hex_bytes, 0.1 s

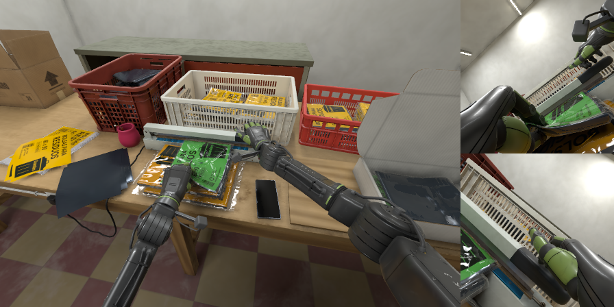R 75 470 627, -9 80 60, -14 -60 79, 0, tips 64 96 80, 23 80 105, 5 85 111, -14 78 106, -31 68 91. L -126 472 457, 12 62 77, -10 78 -61, 0, tips 13 -39 124, 24 -48 125, 6 -50 125, -10 -43 56, -22 -42 51. Base. Head 10 40. Camera 1345, 0 64 77, 100 0 0

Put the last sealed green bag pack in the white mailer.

8028077F0800800800FF8800800800800800800800800800800800800800800800800800800800800800FFF800800800800800800800800800800800800800800800800800800800800
